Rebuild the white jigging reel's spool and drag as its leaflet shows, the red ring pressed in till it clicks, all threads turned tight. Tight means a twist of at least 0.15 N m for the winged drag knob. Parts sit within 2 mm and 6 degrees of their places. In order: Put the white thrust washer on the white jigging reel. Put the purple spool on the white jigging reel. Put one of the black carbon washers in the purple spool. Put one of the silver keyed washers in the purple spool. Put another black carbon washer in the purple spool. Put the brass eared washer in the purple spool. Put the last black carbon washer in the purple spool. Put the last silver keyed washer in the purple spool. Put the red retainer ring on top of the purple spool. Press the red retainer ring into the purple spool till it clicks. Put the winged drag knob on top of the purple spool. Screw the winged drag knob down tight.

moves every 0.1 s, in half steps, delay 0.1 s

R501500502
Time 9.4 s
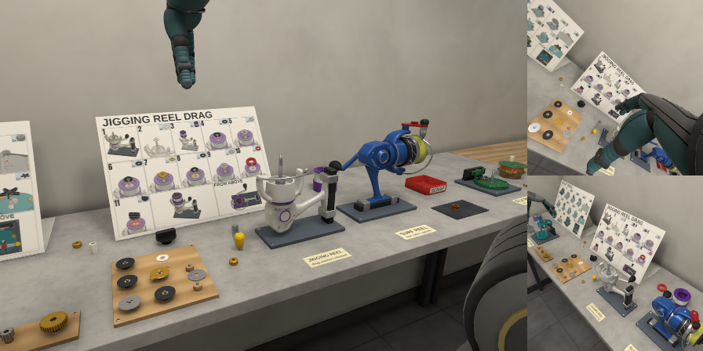C518 R475503363500600500477500597080t513490603i518589604m503590605e545467290

Rm500499500
Ri498500500m500484499
Ri496500500m500463488
Ri496500500m501453468
Ri497500500m502465463
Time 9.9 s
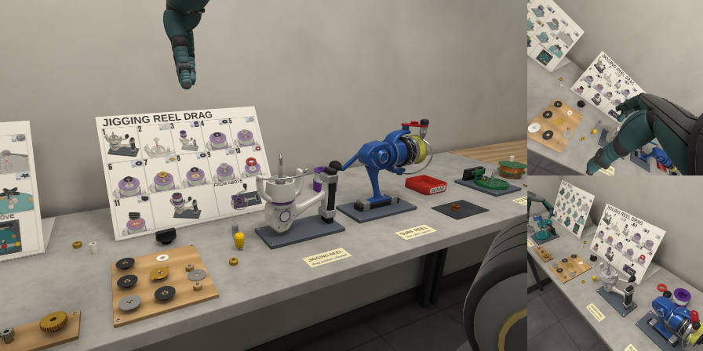C518 R475503363500600500477500597078t513490603i516589604m503571603e545467290

Rm501485473
hold
Rm500499494
hold
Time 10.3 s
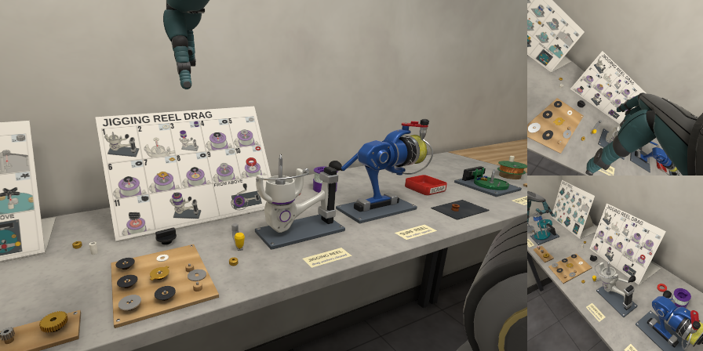C518 R475503363500600500477500597061t513489603i513589604m505537566e545467290

B502497500
B509489500
B517479500
R507500508 B526469500
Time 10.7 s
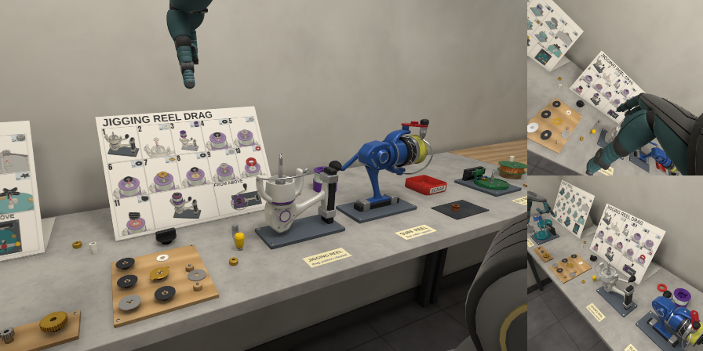C518 R477503365500600501477500597060t513489603i513589604m505536563e546467292

B532460500
B537454499
B539451499
B540451500
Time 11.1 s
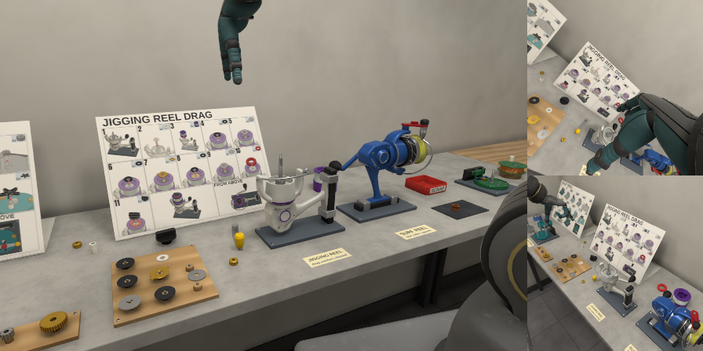C518 R489503381500600500477500597060t513489603i513589604m505536563e558467308

B538452500
B535457500
B529464499
B522472500
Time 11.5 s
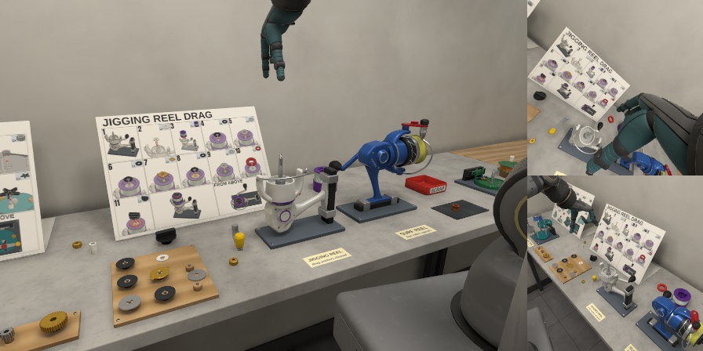C518 R507503403500600500477500597060t513489603i513589604m505536563e574467328

B514482500
hold
hold
hold
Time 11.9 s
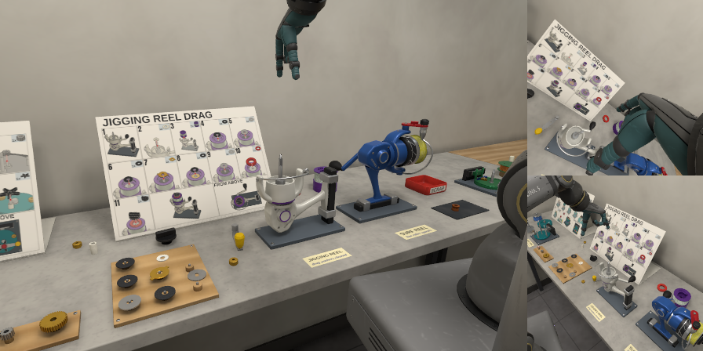C518 R512503410500600500477500597060t513489603i513589604m505536563e581467336

hold
hold
hold
hold
R489514500500494500500t500503501i500497501
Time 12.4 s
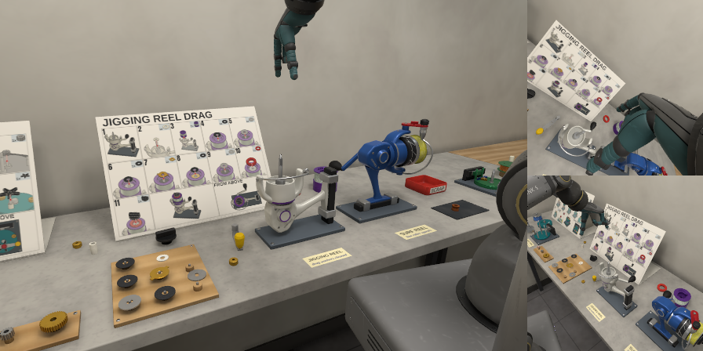C518 R511503409500600500477500597060t513489603i513589604m505536563e581467336

R475532497500486500500t500508501i500492501
R450562491500478500500t500511497i500489496
R431586488500474500500t500512492i500487489
R418602486500472500500t500511488i500489487
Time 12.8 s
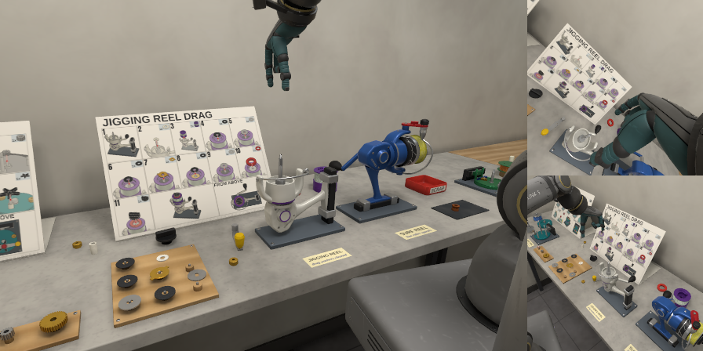C518 R506509408500600500469500595045t513499603i513577603m505536563e580467337

R413608484500470500500t500510489i500490491
R411610485499470503500t501511493i501490496
R410610483499470503500t500507498i500500499m500500499
R411610485499470503500t501511497i502489496m500500498
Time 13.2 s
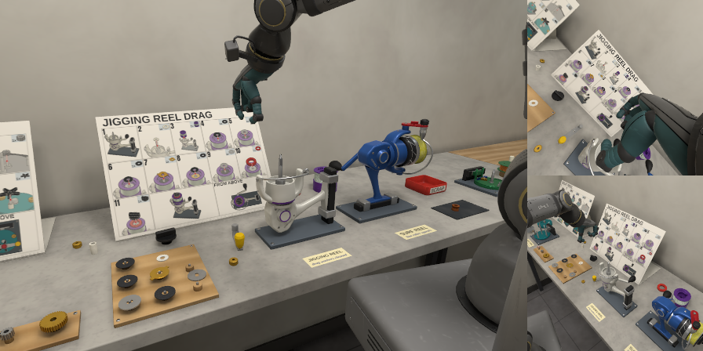C518 R491527406501600500454500589024t513513591i514564592m505536563e573468342

R410610483500468500500t500503499i500497500m501500500
R413610484500470500500
R413610484501470502500t500499501m500500501
R413610484501470502500t500504499i501493498m500500499
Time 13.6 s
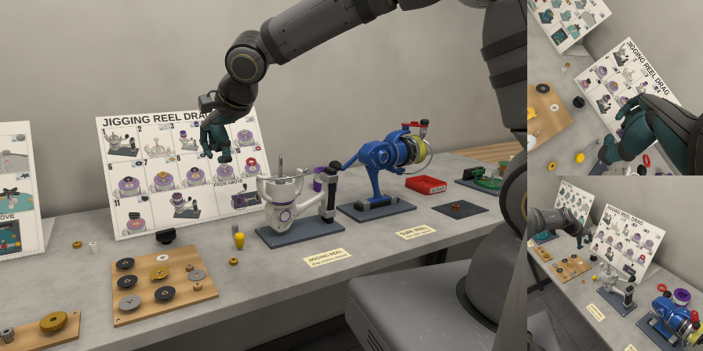C518 R476546403501600500439501579018t514518590i514560591m506536562e561472349

R411608485501470502500t501514495i503484493m500500497
R411610485499470503500t500499500i500502500m500501500
R413608484499470503500m500500501
R420606486501470502500
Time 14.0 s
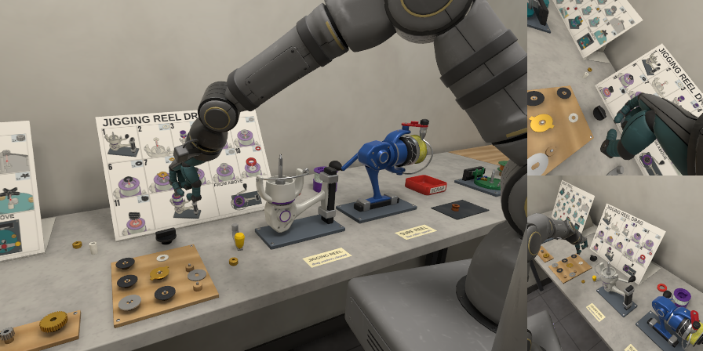C518 R461565400501600500426501568009t514523589i515554589m505537561e548481356

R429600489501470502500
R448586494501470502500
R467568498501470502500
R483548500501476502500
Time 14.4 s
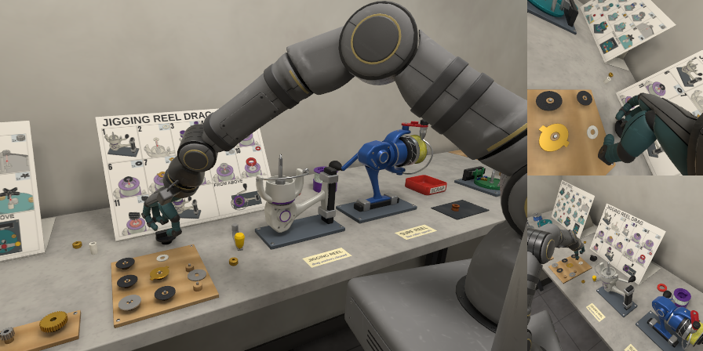C518 R449581398501600500416501554018t514518590i514561591m505536562e538494363

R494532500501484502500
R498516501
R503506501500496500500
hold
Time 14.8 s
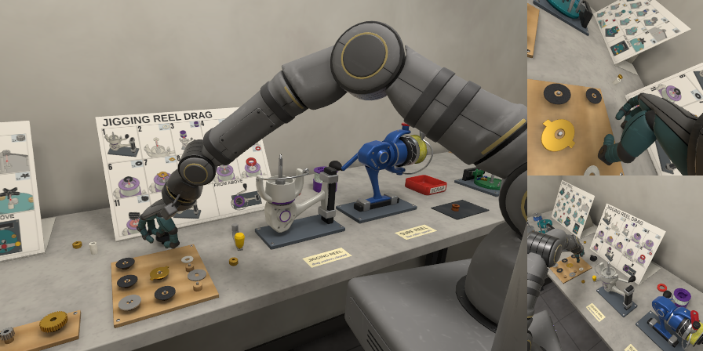C518 R448586398500600500411500546018t514518590i514561591m505536562e536499367

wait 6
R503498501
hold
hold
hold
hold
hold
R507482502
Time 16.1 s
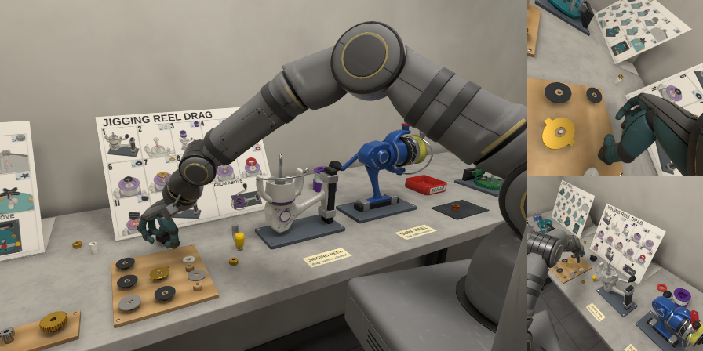C518 R448586398500600500411500545018t514518590i514561591m505536562e536499367

R517468500
R544464498
R572474498
R578492498498500501500
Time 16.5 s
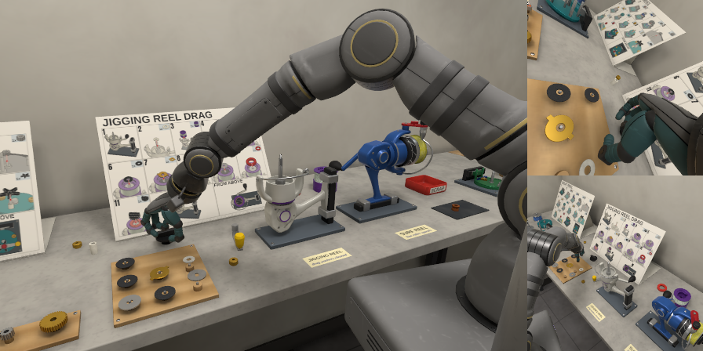C518 R452582397500600500411500545018t514518590i514561591m505536562e539495367

R566508498
R540518500
R521520498
hold
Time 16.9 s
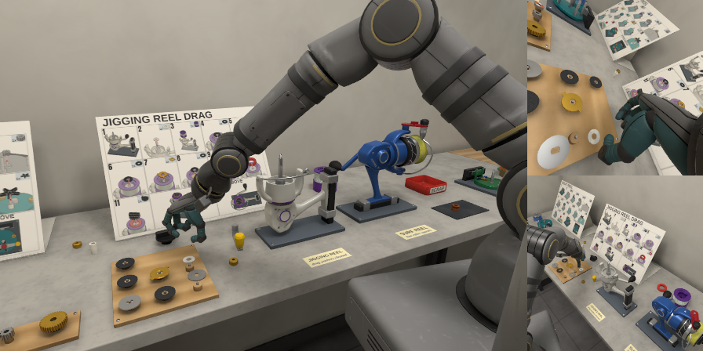C518 R462583397500600500411500545018t514518590i514561591m505536562e545489365

hold
hold
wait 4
R501508497
R502516495
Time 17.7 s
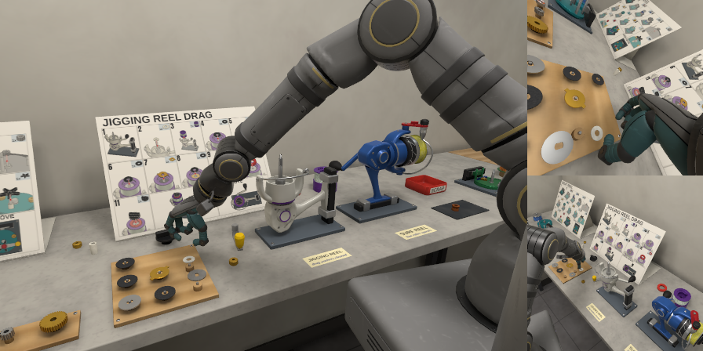C518 R462585397500600500411500545018t514518590i514561591m505536562e544489365

R502528493
R502536495
R503534497
R504530499
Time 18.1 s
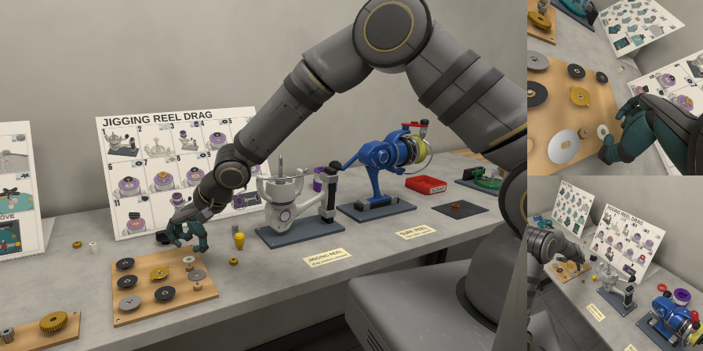C518 R462589396500600500411500545018t514518590i514561591m505536562e542490364

R503520501
hold
R500506500
hold
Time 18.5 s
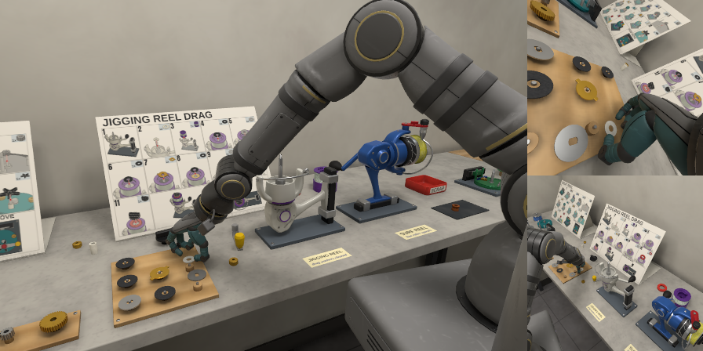C518 R462593395500600500411500545018t514518590i514561591m505536562e539492363

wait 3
R503500501
hold
R503502501
R501502502
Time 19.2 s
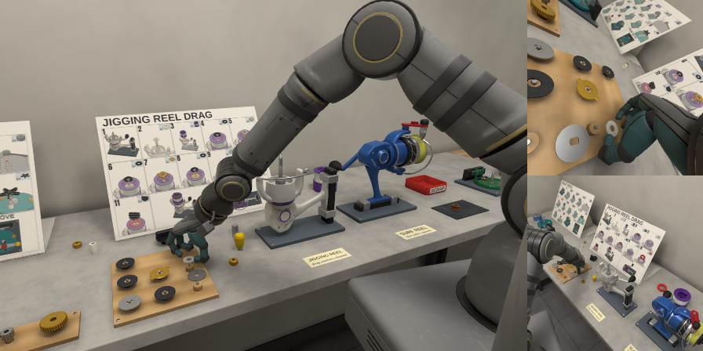C518 R462594395500600500411500545018t514518590i514561591m505536562e539493363

R501502502
R501502502
R503502501
Ri500500501
R503502501
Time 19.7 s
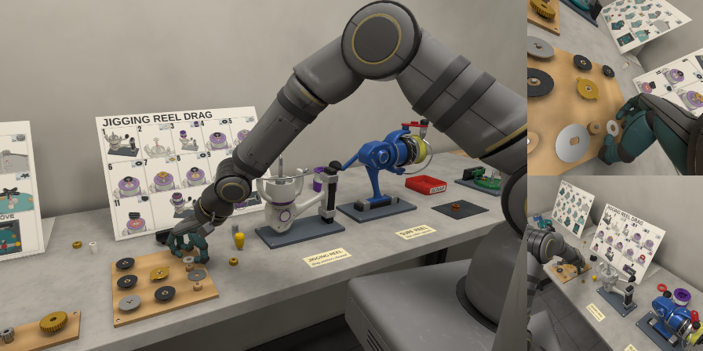C518 R462594396500600500411500545018t514518590i514561591m505536562e539493363

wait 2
Rt501505500i500496501
hold
Ri500495500
Ri500495500
Rt500501500i500495500
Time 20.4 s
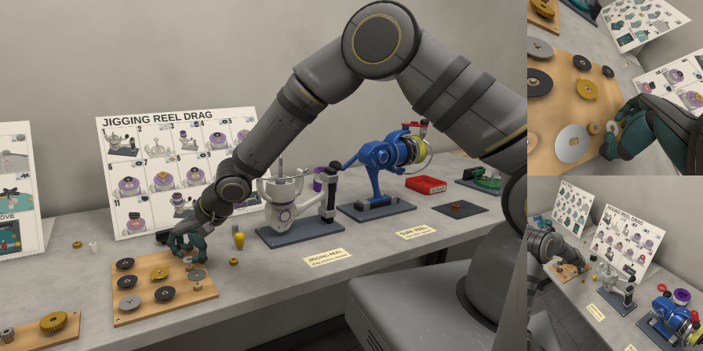C518 R462594396499600500411500545012t514522590i514557591m505536562e539493363

R502500499t500502500i500496501
Rt500498500i500500501
R502502499t500500499i500499499m500500498
Rt500502499i501497499m500500497
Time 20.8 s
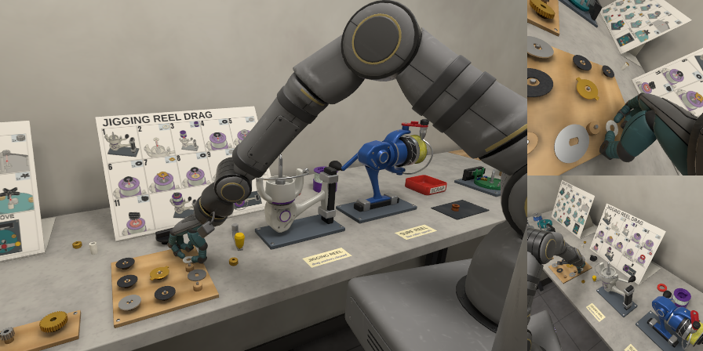C518 R462594396500600500411500545010t514523591i515554592m505536562e539493363

hold
R503500501m500500497
hold
Ri500497499m500500498
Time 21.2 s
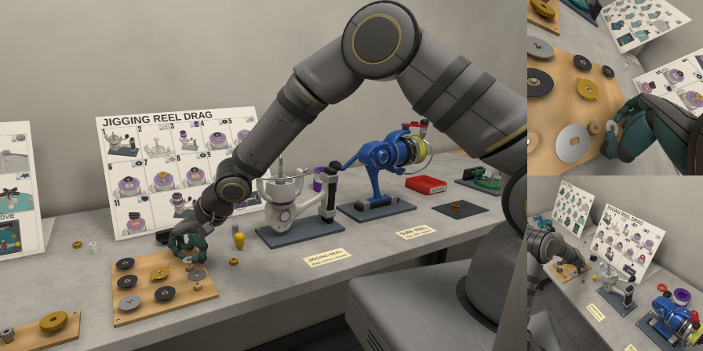C518 R462594396500600500411500545009t515523590i515554591m505536559e539493363

hold
hold
R503490501
R503480501
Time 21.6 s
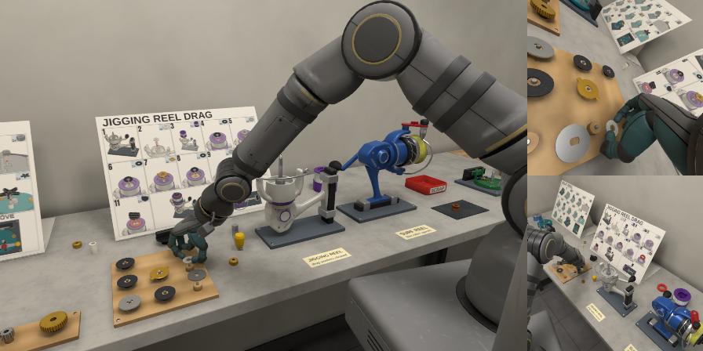C518 R462594395500600500411500545009t515523590i515554591m505537557e539493363

R505460502500504500500
R510442505500508500500
R520420512500512500500
R531402518500514500500
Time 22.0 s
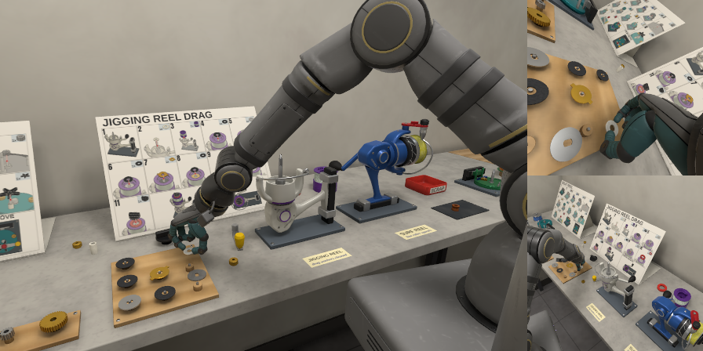C518 R463587396500600500412500547009t515523591i515554591m505537557e541490363

R547392527500516500500
R557390532500516500500
R563392536500516500500
R564392538499516498500
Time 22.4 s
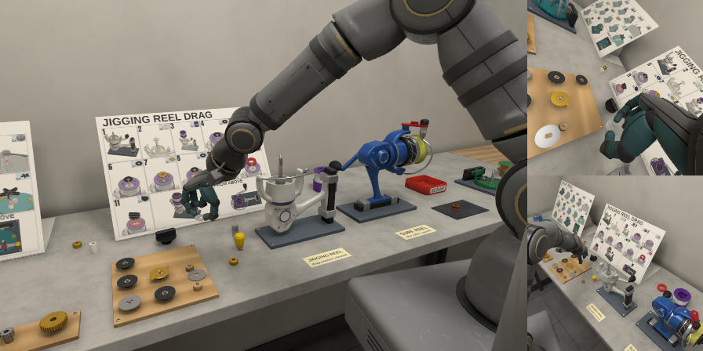C518 R470570400499600500416500555009t515523591i515554591m505537557e552481361

R564392538499516498500
R566394539499516498500
R571400541500516500500
R577408545500516500500
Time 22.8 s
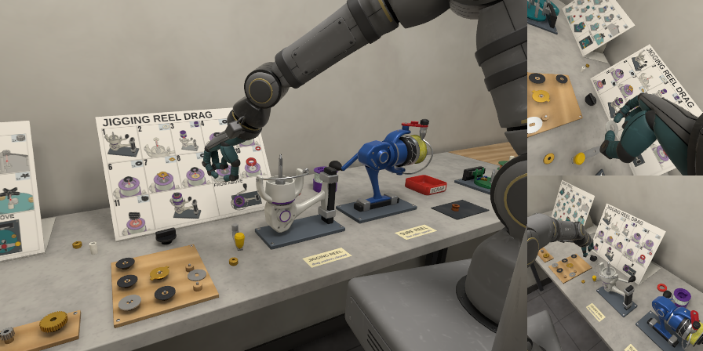C518 R481552407500600500422500563009t515523591i515554591m505537557e564474357

R590428551500516500500
R599448556500518500500
R602470560500518500500
R597486557499516498500
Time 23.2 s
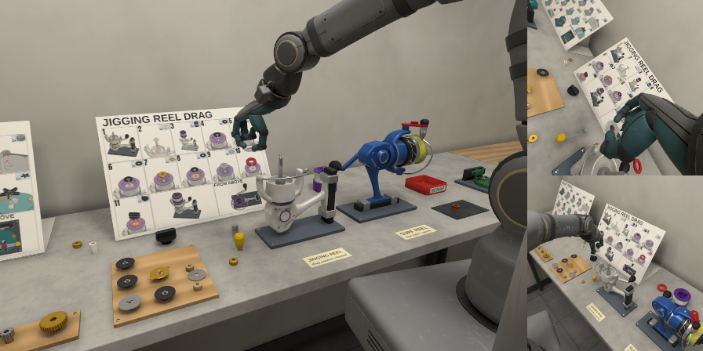C518 R496540415500600500429500570009t515523591i515554591m505537557e572470350

R578504547499516498500
R558516534499516498500
R536522521500514500500
R517520511
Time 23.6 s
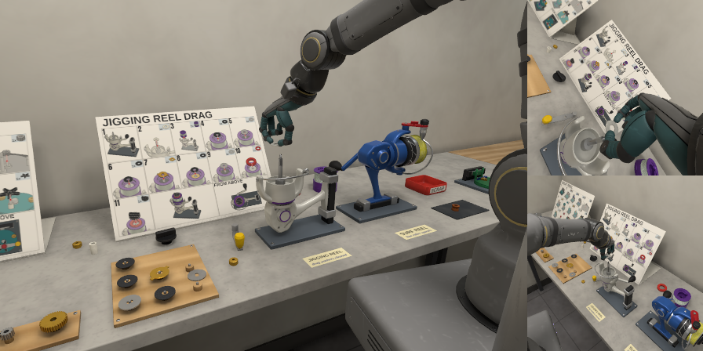C518 R507541422500600500435500576009t515523591i515554591m505537557e575469348

R506512504500506500500
R503506501
hold
hold
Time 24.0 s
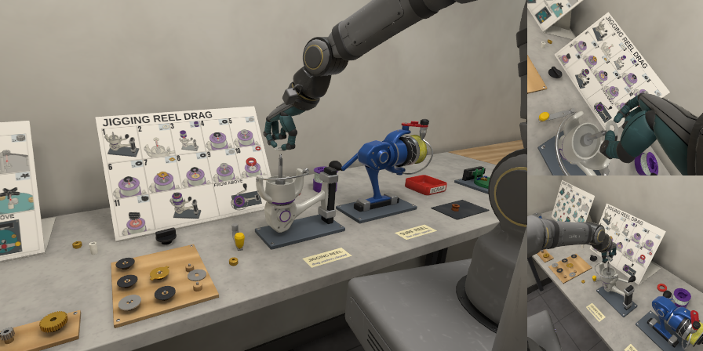C518 R509543423500600500438500578009t515523591i515554591m505537557e575469348

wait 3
R503504501497500503500
R503508501495500508500
R504512500493500509500
R504514500493500509500
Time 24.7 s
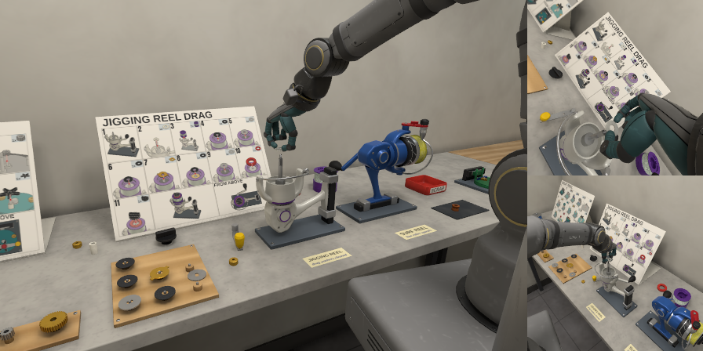C518 R510544423500600499438500579009t515523591i515554591m505537557e576469348

R504518499
R502520499
R500522500
R501524502
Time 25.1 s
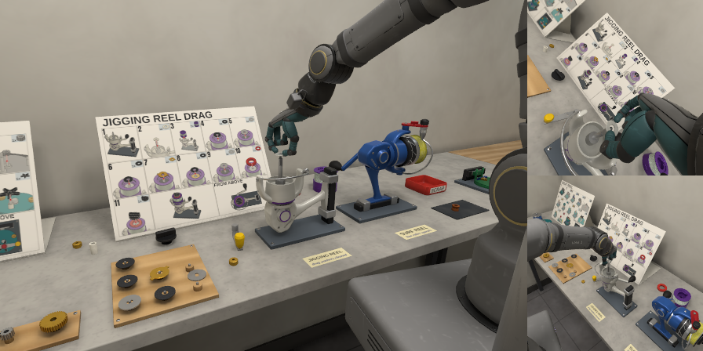C518 R510547422495600495438500578009t515523591i515554591m505537557e576469349

R503530501
R503538501
R501542502
R501540502
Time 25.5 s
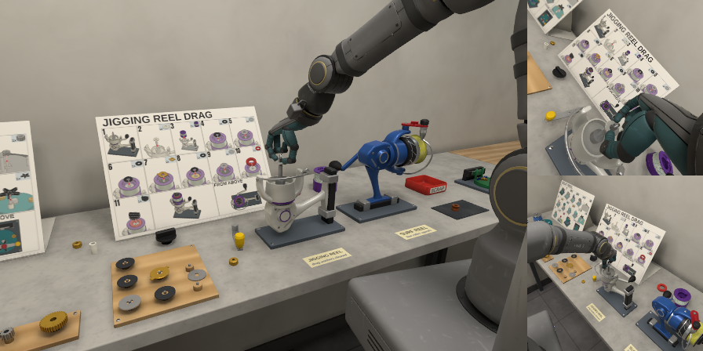C518 R510551422495600495438500579009t515523591i515554591m505537557e575470352

R501532502
R501524502
hold
hold
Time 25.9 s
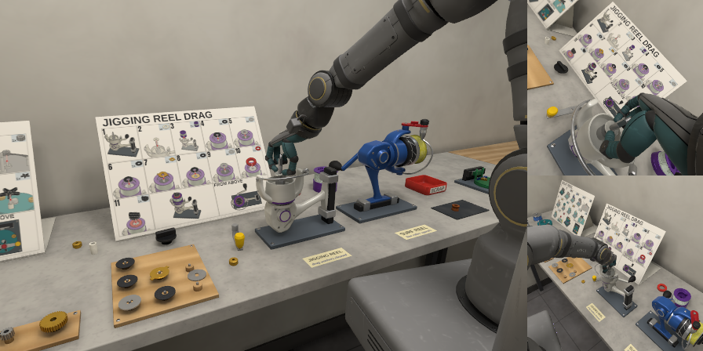C518 R510557422495600495438500579009t515523591i515553591m505537557e574471354

hold
hold
Rt500501499i500499499
Rt500499500i500499500
Ri500501500
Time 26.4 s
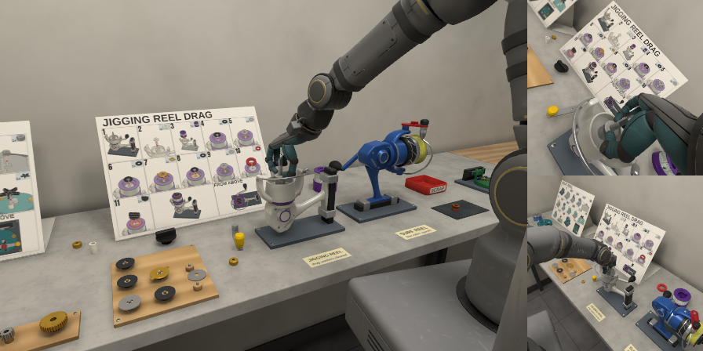C518 R510558422495600496438500578009t515523591i515554591m505537557e574471355

Rt500498500i500502500
Rt500497500i500503500
R502500499i500503500
hold
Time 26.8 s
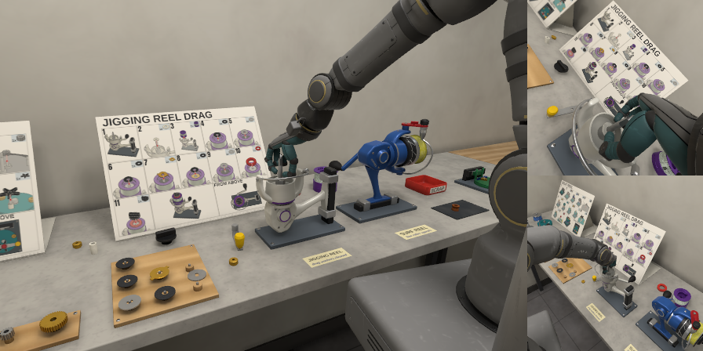C518 R510558423495600496438500578012t515521591i515555591m505537557e574471355

hold
R501492502
R501480502
R501460502
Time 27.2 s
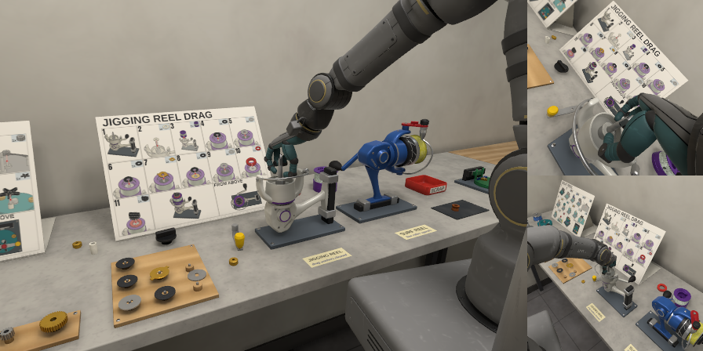C518 R510558422495600495438500579015t515519591i515557591m505537557e574471355

R502440499
R502428499
R502430499i500501500m500500502
R501442502i499501500m500500503
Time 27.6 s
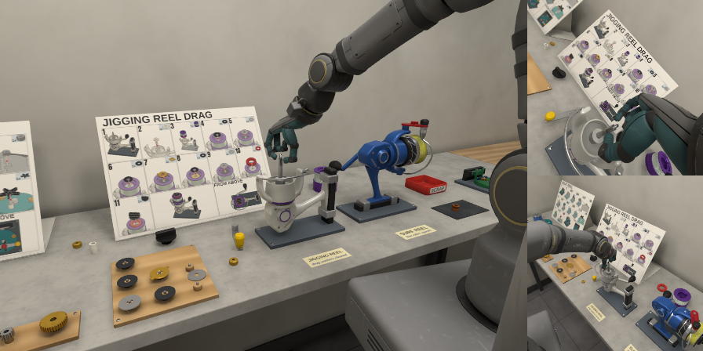C518 R510548422495600496438500579015t515519591i515557591m505537557e575469351

R501460502t499501500m500500504
R501476502m500500503
Rm500500502
hold
